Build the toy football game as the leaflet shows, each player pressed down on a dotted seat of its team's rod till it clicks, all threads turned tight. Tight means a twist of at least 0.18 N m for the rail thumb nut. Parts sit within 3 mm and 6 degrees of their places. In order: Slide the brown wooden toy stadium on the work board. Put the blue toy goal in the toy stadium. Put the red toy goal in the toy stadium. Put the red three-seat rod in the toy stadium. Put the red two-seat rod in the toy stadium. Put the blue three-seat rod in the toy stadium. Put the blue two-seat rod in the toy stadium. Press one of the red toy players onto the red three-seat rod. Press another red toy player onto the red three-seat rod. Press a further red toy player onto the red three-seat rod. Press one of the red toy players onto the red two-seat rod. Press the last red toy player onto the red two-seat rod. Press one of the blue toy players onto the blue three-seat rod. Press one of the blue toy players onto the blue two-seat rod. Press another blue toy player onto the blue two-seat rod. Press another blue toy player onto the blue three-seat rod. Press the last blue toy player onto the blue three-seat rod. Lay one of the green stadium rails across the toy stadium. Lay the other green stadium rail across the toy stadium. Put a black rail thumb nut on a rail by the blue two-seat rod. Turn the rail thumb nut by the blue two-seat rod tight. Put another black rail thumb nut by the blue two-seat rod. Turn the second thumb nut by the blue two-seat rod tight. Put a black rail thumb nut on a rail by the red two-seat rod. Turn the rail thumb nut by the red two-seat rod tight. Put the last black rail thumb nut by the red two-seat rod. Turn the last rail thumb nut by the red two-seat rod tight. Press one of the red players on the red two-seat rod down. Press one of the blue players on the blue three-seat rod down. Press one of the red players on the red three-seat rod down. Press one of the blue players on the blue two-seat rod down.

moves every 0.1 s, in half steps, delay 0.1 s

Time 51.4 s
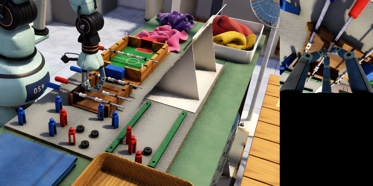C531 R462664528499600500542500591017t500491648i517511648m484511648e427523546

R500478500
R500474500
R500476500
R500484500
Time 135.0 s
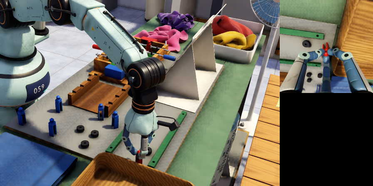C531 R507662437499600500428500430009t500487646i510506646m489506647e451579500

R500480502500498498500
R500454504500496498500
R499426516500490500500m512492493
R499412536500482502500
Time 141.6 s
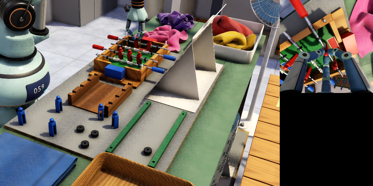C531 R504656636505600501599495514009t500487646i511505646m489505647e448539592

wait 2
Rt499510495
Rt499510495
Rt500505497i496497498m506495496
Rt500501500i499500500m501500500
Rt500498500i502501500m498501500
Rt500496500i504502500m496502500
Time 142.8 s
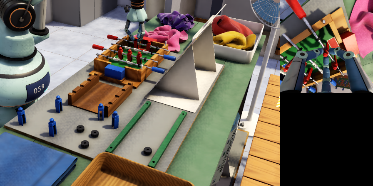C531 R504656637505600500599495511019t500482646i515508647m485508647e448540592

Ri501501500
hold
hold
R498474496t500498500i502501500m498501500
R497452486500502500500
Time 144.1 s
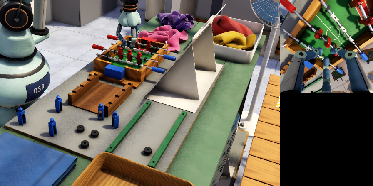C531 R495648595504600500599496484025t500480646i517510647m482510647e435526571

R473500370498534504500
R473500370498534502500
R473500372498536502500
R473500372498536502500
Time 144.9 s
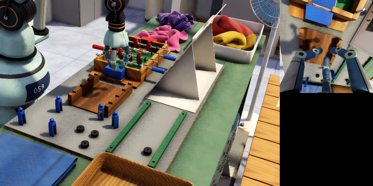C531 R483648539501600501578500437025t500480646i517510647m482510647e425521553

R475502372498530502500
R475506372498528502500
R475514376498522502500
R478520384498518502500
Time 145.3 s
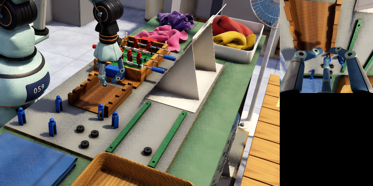C531 R478649512500600501563501422025t500480646i517510647m482510647e426523545

R484530419498514502500
R491536451498508500500
R498526478498504500500
hold
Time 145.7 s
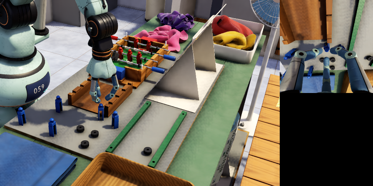C531 R474655496500600501556501417025t500480646i517510647m482510647e430528536

hold
hold
hold
R502514500
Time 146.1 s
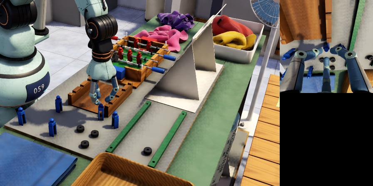C531 R474655496499600500555500417025t500480646i517510647m482510647e431528535

R500526500
R500530500
R500524500
R500514500
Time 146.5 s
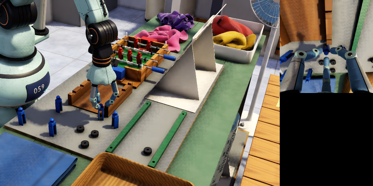C531 R475660496499600500555501417025t500480646i517510647m482510647e433530533

hold
hold
hold
Rt500504500i496497500m505497500
hold
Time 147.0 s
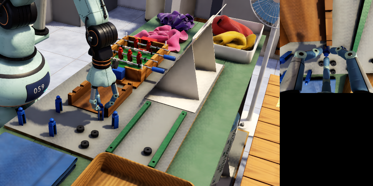C531 R474661496499600500555500417025t500480646i517510647m482510647e434531533

Rt500504500i495497500m505497500
Rt500504500i495497500m505497500
Rt500504500i495498500m505497500
Rt500505500i495497499m503498499
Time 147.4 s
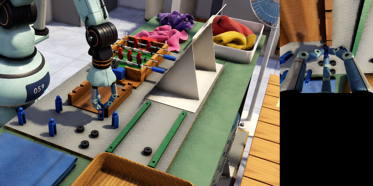C531 R474661496499600500555500417013t500485647i512507647m488507647e434531533

Rt500504498i494497496m506496496
Rt500504497i492496495m508495495
Rt500504497i493496495
Rt500505497i493496496m508496496
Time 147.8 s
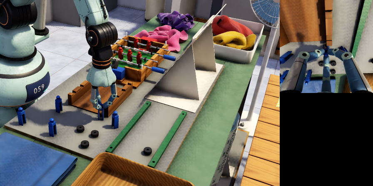C531 R474661496499600500555500417010t500486646i510506646m489506647e434531533

Rt500506497i492495496m509495495
Rt500508497i491495495m511494494
Rt500508496i490494494m512494493
Rt500509496i489493494m512493493
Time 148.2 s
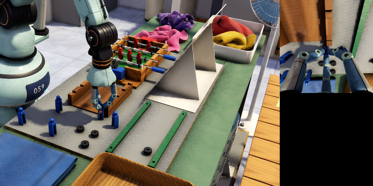C531 R474661496499600500555500417009t500486646i510506646m489506647e434531533

Rt500510495i488493493m513492492
R500490500i488493493m514491491
R500470500t500511494i487492492m515491490
R500456500500498498500t500512494m516490490
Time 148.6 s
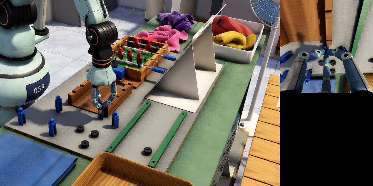C531 R475660496499600500555500417008t500487646i509505646m489506646e433530533

R500450500500494498500
R498452502500494500500
R500452504500494502500
R499454508500492500500
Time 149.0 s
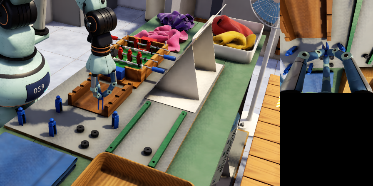C531 R474649496500600500558500419008t500487646i509505646m490506646e428526537

R499454512500492500500
R497456518500492500500
R498460524500492500500
R499468542500490500500
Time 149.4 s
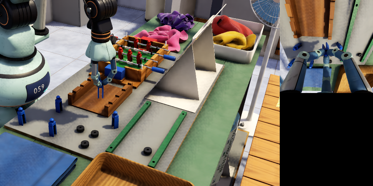C531 R474639499501600499563499422008t500487646i509505646m490506646e423522542

R501480568500486500500
R507492593500480500500
R516498611500476500500
R525500622500472498500
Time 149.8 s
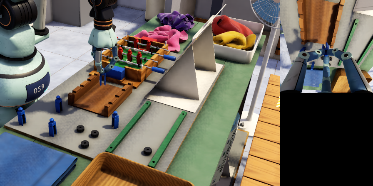C531 R475636516501600499572499431008t500487646i509505646m490506646e417518550

R531500625500468498500
R533500623500468498500
R535500625502468498500
R535500623502466498500
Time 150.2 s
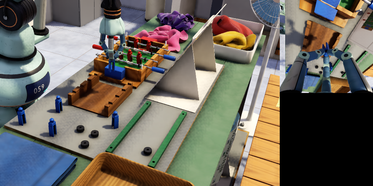C531 R482636542502600497586497449008t500487646i509505646m490506646e414517555

R535500623502466496500
R537502623502468496500
R537502623502468498500
R539500623502468498500i488491493
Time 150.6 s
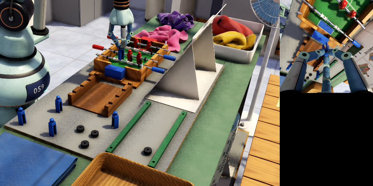C531 R489636569504600498596495472008t500487646i509505646m490506646e418518559

R539500625502470498500
R539502625502472498500
R539504625502474498500
R538506619502476496500
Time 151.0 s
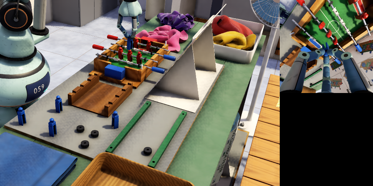C531 R497636595505600499600494493008t500487646i509505646m490506646e428521567

R536512617502480496500m516489489
R528524588502486498500
R515542545502490500500
R505542512
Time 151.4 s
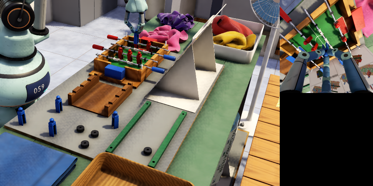C531 R504640617507600500600493507008t500487646i509505646m490506646e437527577

R502524500
R502504500502500498500
R500500500
hold
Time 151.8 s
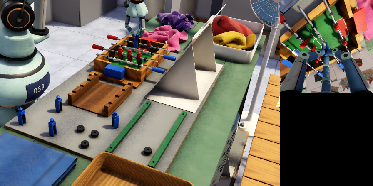C531 R504644617507600501599493508008t500487646i509505646m490506646e440530579

R502502500500496502500
R504504500498490504500
R504510500498490504500
R502516500
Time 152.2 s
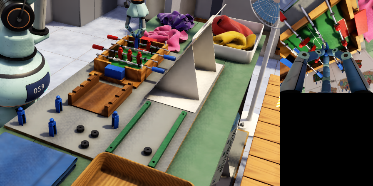C531 R505645617505600500599495513008t500487646i509505646m490506646e442531580

R502522500
R500528500
R500532500
R500530500
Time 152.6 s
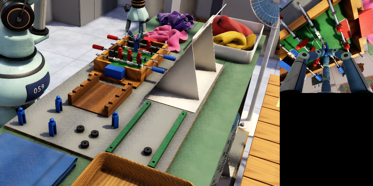C531 R505650617505600500599495514008t500486646i509505646m489506646e443532581

R500528500
R500522500
R500518500t499513493i489491493
R500516500
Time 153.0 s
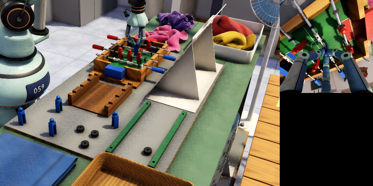C531 R505656617505600500599495513008t500486646i509505646m489506646e446535582

R500512500
R500510500
R500506500
R500500500
R500496500
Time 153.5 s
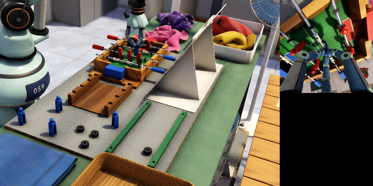C531 R505656617505600500599495513008t500486646i510505646m489506646e447535582

R500494500
R500494500
hold
hold
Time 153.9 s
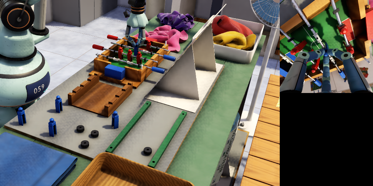C531 R505656617505600500599495513008t500487646i510505646m489506646e446535582

R500502502500496500500
R500504502500494500500
R500504502
R500502500498498500500
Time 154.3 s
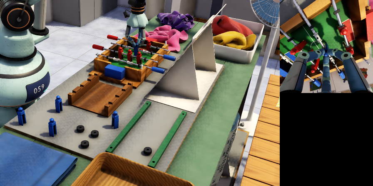C531 R505656617505600500599495516008t500486646i510505646m489505646e447535582

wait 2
Rt499510495i492493495m512492492
Rt500503499i497497499m504497498
Rt500499500i501501500m499501500
Rt500497500i503502500m497502500
Rt500496500i504502500m497502500
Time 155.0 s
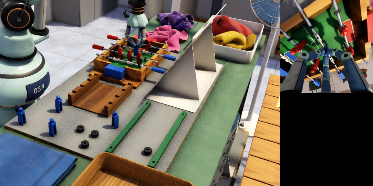C531 R505656617505600500599495517011t500485646i511506647m488506647e447535583

Ri503501500
Rt500498500
Rt500501500i503502500m498502500
Rt500501500
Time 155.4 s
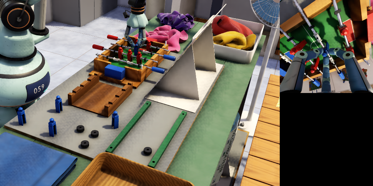C531 R505656617505600500599495517018t500482646i514507646m485507647e447535583

Rt500500501
Rt500499500
hold
hold
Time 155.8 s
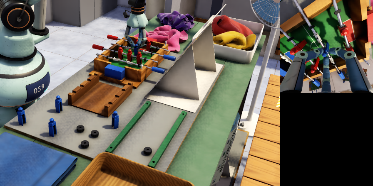C531 R505656617505600500599495517021t500482647i516509646m484509647e447535583

R498474496t500498500i501501500m498501500
R497452484502504500500
R490456443502518500500i501501500m499501500
R485478401500534502500
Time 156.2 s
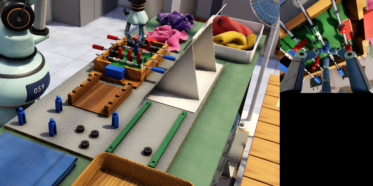C531 R505651616505600500599495516023t500480646i517510647m483510647e444533581

R485492377500546502500
R485496369500556502500
R483498366500562502500
R481500368498568502500
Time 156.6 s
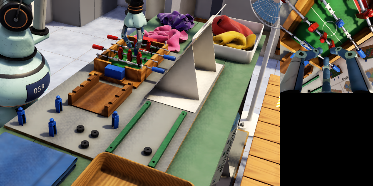C531 R501648591504600500598496483024t500480646i517510647m483510647e438527569

R481500368498572504500
R483500368500574502500
R483500368500578502500
R483500368500580502500
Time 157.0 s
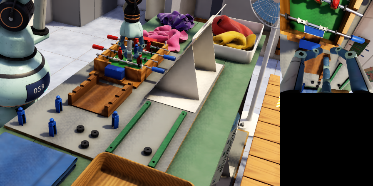C531 R498648563502600499576498435024t500480646i517510647m483510647e433524559

R484502364500580502500
R484502364500578502500
R483500366500576502500
R483500366498572502500
